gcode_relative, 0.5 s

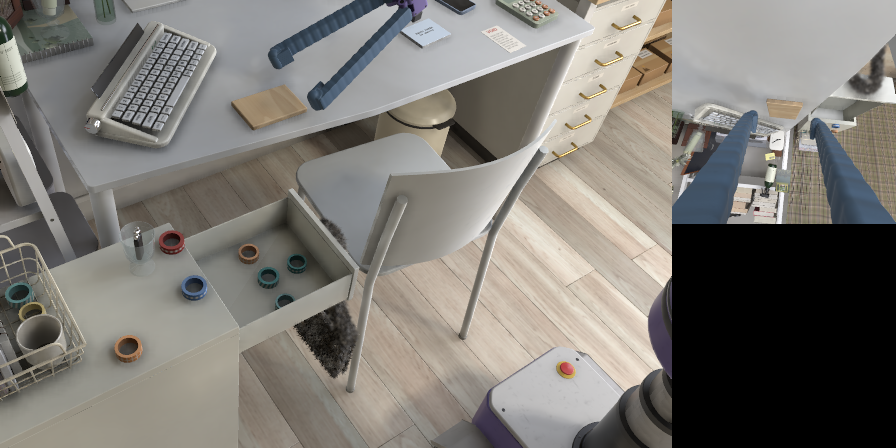R 876 327 62, 0 90 -44, -100 1 1, 126. Camera -61 994 918, 50 -44 -75, -56 -82 11

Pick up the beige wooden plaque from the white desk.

G91 G1 X3.8 Y11.2 Z-23.0 A0.0 B0.0 C0.0 S118.5
